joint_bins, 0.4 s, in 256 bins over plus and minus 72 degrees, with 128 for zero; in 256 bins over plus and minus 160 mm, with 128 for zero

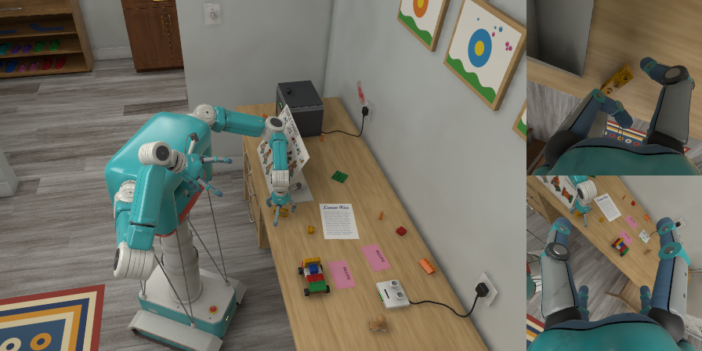R joints 88 73 -11 127 -68 93 -37, 315 -181 533, 51 55 -67, 62 -77 -16, 126, tips 0 -73 123, 72 0 123, 0 72 123, -72 0 123. L joints 62 44 -69 104 -112 96 73, 424 212 50, -1 20 -98, 100 5 0, 90, tips 0 51 123, -18 0 82, 0 -52 123, -96 0 109. Torso joints 411. Base. Camera 787 -1057 1412, -25 70 -67, 94 34 1

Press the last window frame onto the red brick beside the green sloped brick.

128 128 128 128 128 128 128 255 128 128 128 128 128 128 128 128 128 128 128 128 126 128 127 127 126 126 127 181 128 128 128 128 128 128 128 128 128 128 128 128 128 128 128 128
